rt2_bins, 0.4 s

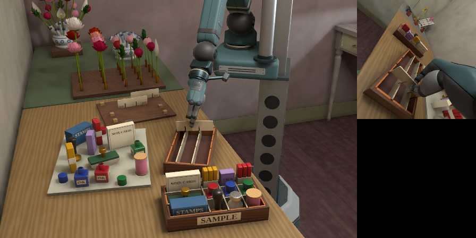R 133 577 75, 15 13 -98, -4 99 12, 0, tips 15 41 123, 16 54 125, 6 45 63. Base. Camera -133 1672 637, 25 -86 -44, -96 -26 -2

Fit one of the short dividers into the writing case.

0 128 128 121 128 129 128 255 128 128 128 128 128 128 128 128 128 128 128 128
